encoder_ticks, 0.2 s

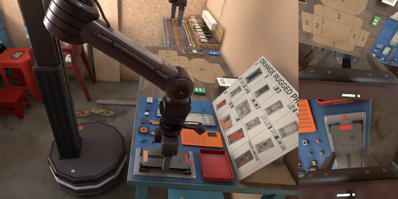R joints 67 85 -99 79 -59 3 97, 356 -577 41, -1 0 -100, -19 -98 0, 76. L joints 118 9 -111 82 -78 30 161, 512 16 314, 0 0 -100, 0 -100 0, 110. Torso joints 796. Base. Camera 199 -1003 607, 16 78 -60, 99 -16 6
2816,3011,926,2948,1374,2087,3146,76,3393,2155,788,2982,1156,2385,3876,110,796,0,0,2048

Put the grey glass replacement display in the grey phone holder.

2810,3008,924,2944,1384,2088,3148,66,3394,2156,789,2984,1156,2385,3877,110,796,0,0,2048
